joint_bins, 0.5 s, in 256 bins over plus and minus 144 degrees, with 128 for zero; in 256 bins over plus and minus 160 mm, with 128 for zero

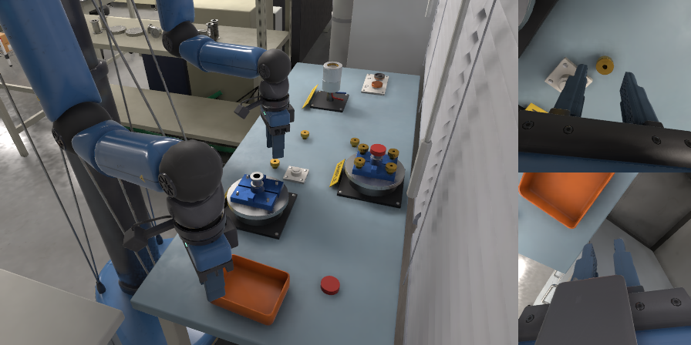R joints 22 5 104 0 -108 -69, 434 -359 133, 0 -1 -100, 73 -68 0, 24. L joints -19 -8 105 0 -97 55, 370 115 63, 0 -1 -100, -59 81 -1, 42. Torso joints 805. Base. Camera 654 -668 643, -31 72 -62, 93 36 -4

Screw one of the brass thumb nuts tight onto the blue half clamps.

128 128 128 128 128 128 66 128 128 122 128 134 128 115 128 128 128 128
